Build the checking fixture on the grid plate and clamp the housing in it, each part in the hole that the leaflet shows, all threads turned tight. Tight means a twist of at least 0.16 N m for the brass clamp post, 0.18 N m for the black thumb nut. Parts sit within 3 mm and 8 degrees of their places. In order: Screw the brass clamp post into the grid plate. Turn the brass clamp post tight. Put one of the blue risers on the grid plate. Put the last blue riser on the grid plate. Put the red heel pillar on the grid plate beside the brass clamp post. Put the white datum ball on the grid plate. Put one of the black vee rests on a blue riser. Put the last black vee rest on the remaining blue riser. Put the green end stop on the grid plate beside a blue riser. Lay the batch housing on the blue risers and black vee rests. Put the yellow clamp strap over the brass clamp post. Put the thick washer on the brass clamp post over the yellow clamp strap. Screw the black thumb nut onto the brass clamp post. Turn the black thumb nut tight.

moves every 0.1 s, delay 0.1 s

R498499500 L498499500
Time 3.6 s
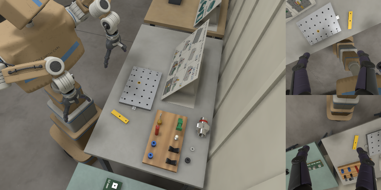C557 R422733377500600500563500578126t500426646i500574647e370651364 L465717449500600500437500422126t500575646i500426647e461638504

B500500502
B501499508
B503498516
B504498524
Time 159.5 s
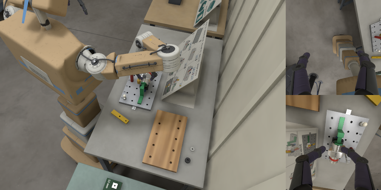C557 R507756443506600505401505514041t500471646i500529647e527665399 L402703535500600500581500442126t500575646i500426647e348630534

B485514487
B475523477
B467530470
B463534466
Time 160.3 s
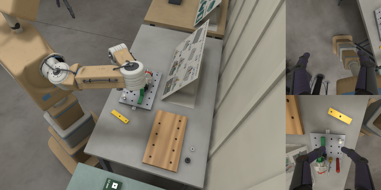C557 R476756422507600504404505529041t500471646i500529647e492665376 L385702528500600500572500430126t500575646i500426647e333630535

B487512488
hold
hold
hold
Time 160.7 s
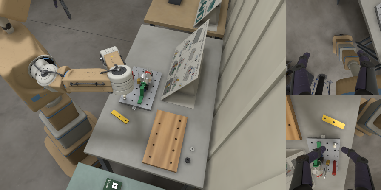C557 R469756418507600504405506531041t500471646i500529647e481665371 L382703528500600500569500428126t500575646i500426647e330630536

hold
hold
R497498499
hold
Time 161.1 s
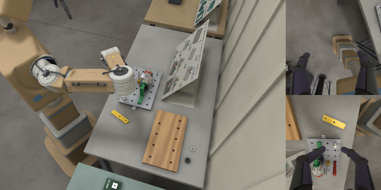C557 R469756418507600504405505531041t500471646i500529647e481665370 L382702527500600500569500428126t500575646i500426647e329630536

hold
hold
hold
R497505494500495500500
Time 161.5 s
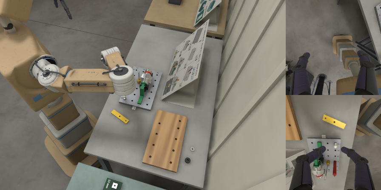C557 R470756418507600504405505531041t500471646i500529647e482665370 L383703527500600500569500428126t500575646i500426647e329630536

R496512488499488500500
R495519483498479500500
R495523481497472500500
R495524480497467501500
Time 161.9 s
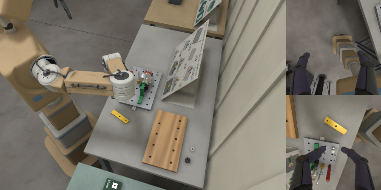C557 R468763413506600503401505509041t500471646i500529647e482668367 L382702527500600500569500428126t500575646i500426647e329630536

R496523483498466501500
R496523485498466501500
R496524486498465501500
R496526488498466501500
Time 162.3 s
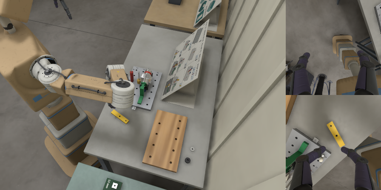C557 R467774406502600502408503460041t500471646i500529647e481675362 L383702527500600500569500428126t500575646i500426647e329630536

R497528490499468501500
R497528493499472501500e499520498
R498525495500479500500e498519500
R498519498500488500500e500512502
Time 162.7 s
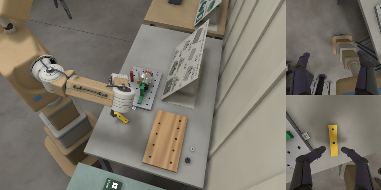C557 R466786402500600500434500425041t500471646i500529647e480682361 L383703527500600500569500428126t500575646i500426647e329630536

R498512499
R498505500
hold
hold
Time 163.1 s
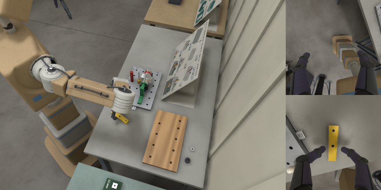C557 R466791401500600500439500421041t500471646i500529647e480686362 L383703527500600500569500428126t500575646i500426647e329630536

hold
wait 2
R498505501
R498512502t500505500i500494500
R498515502t500511500i500488500
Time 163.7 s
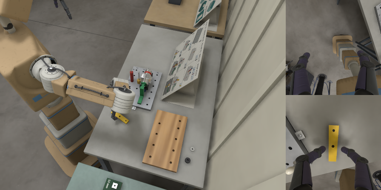C557 R466793402500600500439500421041t500471646i500529647e480687362 L382702527500600500569500428126t500575646i500426647e329629536

R499513501t500509500i500491500
R498507500t500507498i500489497
Rt500514494i500477490
Rt500521491i500468484
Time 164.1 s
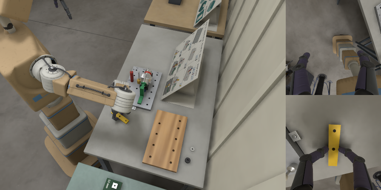C557 R466798402500600500439500421024t500480645i500520646e480690365 L383702527500600500569500428126t500575646i500426647e329629536

Rt500522491i500468485
Rt500523490i500467484
Rt500522490i500468484
R499497499t500521491
R499491499i500469485
R499484501501501500500
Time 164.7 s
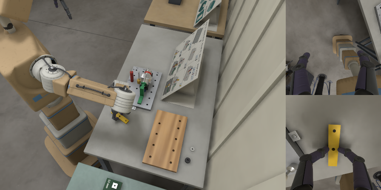C557 R466798402500600500439500421022t500481645i500519646e480690364 L383703527500600500569500428126t500575646i500426647e329630536

R500474505500508500500
R503465508500516500500
R506460515500526500500
R509462521499533500500
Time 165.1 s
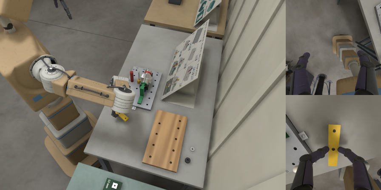C557 R467788404500600501430501428022t500481645i500519646e480685362 L383702527500600500569500428126t500575646i500426647e329629536

R510467524499537500500e506483523
R510471526499538500500
R510474526499537500500t500520491i500470486
R511476526499538500500
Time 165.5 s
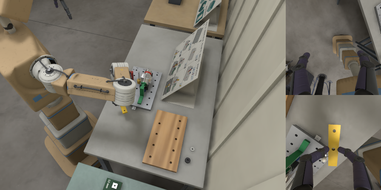C557 R471774413500600500404500472022t500481645i500519646e482678368 L383703527500600500569500428126t500575646i500426647e329630536

R510480525500538500500
R510482525500538500500e502486523
R510483525500537500500e501482525
R511483526500537500500e499482527
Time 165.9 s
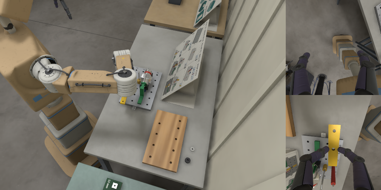C557 R476766424500600499404500527022t500481645i500519646e483674377 L383702527500600500569500428126t500575646i500426647e329630536

R511485526500537500500e498488527
R511486526500537499500e497489527
R511486526500537499500e496489528
R512487527500537499500e495493529
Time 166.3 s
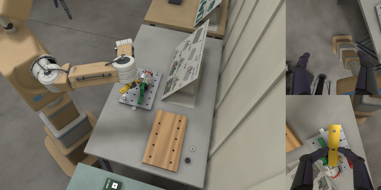C557 R481760436500600499432500574022t500481645i500519646e482667388 L383702527500600500569500428126t500575646i500426647e329630536

R513488530500538499500e494495530
R514489532501537499500e491495535
R515490535501536499500e489498538
R516493536500535499500
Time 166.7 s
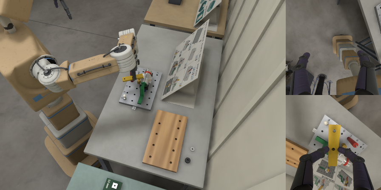C557 R487756448500600499480501598022t500481645i500519646e480664400 L383703527500600500569500428126t500575646i500426647e329630536

R515500533500530499500
R512505528501522499500
R507509518501512499500
R503510508501504499500
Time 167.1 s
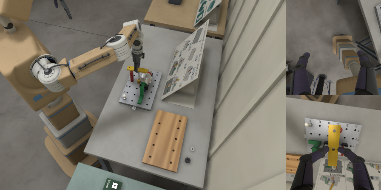C557 R494755463499600499524501597022t500481645i500519646e474668416 L382703528500600500569500428126t500575646i500426647e329629536

R500506501500501499500
hold
R499499498
hold
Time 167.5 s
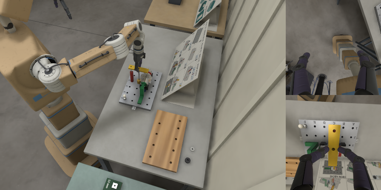C557 R495758465500600499528501596022t500481645i500519646e472670420 L382702527500600500569500428126t500575646i500426647e329629536

hold
hold
R498498498
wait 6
R498499497
hold
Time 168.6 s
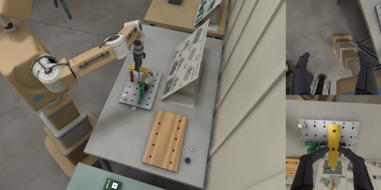C557 R495759465500600499528501596022t500481645i500519646e472670420 L382703527500600500569500428126t500575646i500426647e329629536

R498498497
hold
hold
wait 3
R499502499500500501500
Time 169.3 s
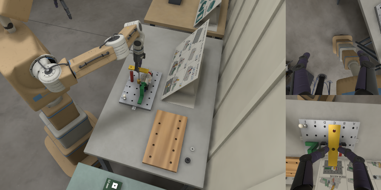C557 R495758465500600499528501596022t500481645i500519646e472670419 L382703527500600500569500428126t500575646i500426647e329629536

R499506499
R499506499
R499504499500500500500
R498503499
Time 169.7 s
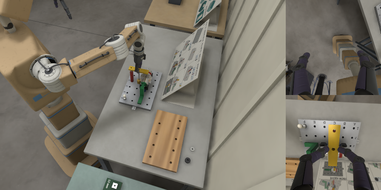C557 R495761465499600499528501596022t500481645i500519646e472672420 L382703527500600500569500428126t500575646i500426647e329629536

R498503498
R498501498
hold
hold
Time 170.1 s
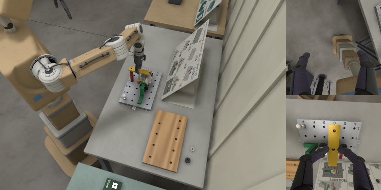C557 R495763465499600499528502596022t500481645i500519646e471673421 L382703527500600500569500428126t500575646i500426647e329629536

R498501498
R498504498
R499506498
R499505499
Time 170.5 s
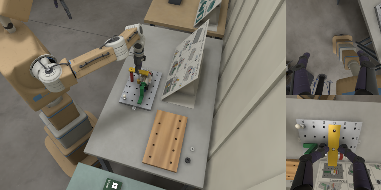C557 R495764465499600499528502596022t500481645i500519646e471674421 L382703527500600500569500428126t500575646i500426647e329629536

R498505499
R498506498
R498505498
R498504498
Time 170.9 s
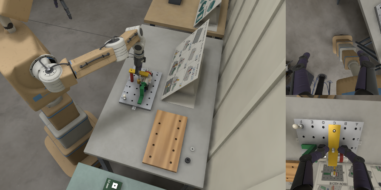C557 R495767465499600499528502596022t500481645i500519646e471676422 L382703527500600500569500428126t500575646i500426647e329629536

R498502498
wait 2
Rt500511496i500484494
Rt500499500i500499500
Rt500498500i500502500
Rt500496500i500504500
